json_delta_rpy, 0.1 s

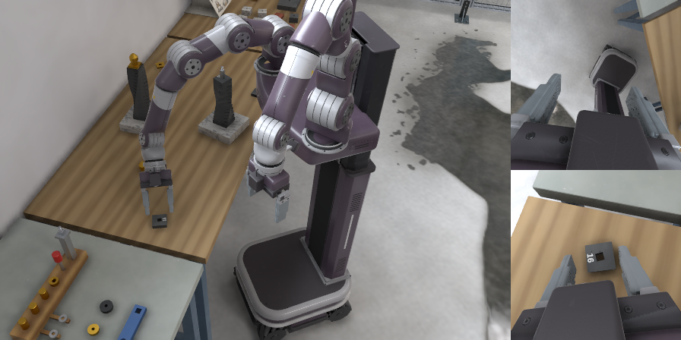R 528 49 45, 13 66 -74, 98 -20 0, 63. L 302 359 322, 1 0 -100, 29 -96 0, 94. Base. Camera 622 1085 1224, -26 -66 -71, -94 35 2

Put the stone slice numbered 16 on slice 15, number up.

{"right": {"position": {"x": 0.1, "y": -0.2, "z": -0.9}}}
